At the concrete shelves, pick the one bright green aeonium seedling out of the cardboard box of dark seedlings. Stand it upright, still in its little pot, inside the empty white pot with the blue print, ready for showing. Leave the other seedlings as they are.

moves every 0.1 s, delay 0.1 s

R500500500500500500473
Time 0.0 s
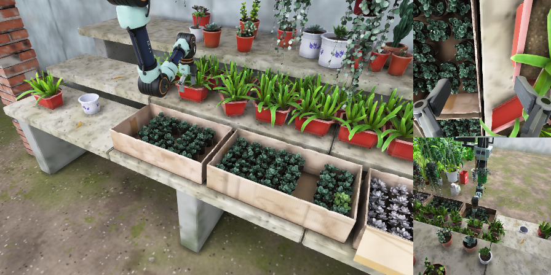C536 R478647562500600500549500587096e449611495

R505500496500503500500
R512499490501508500500
R522498481502515499500
R531497473503521499500
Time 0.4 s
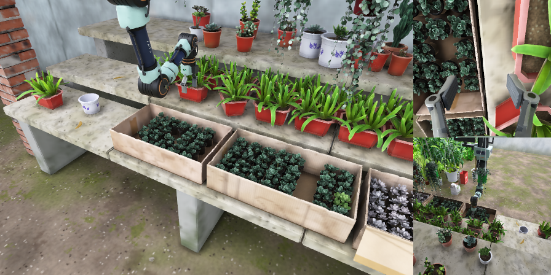C536 R481647560500600501556499583071e449611494

R540496465504528499500
R546494460504532498500
R549493457504534497500
R552492455504536497500
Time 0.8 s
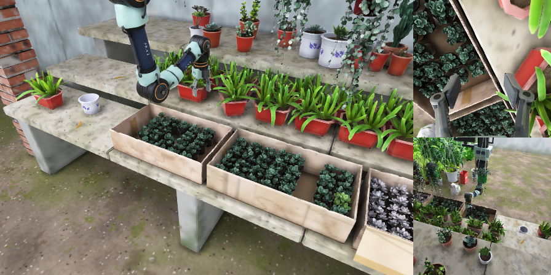C536 R498645545503600507584494554069e450612487

R552491455504536497500
R553490455504536497500
R552489455504535497500
R551488456504533497500
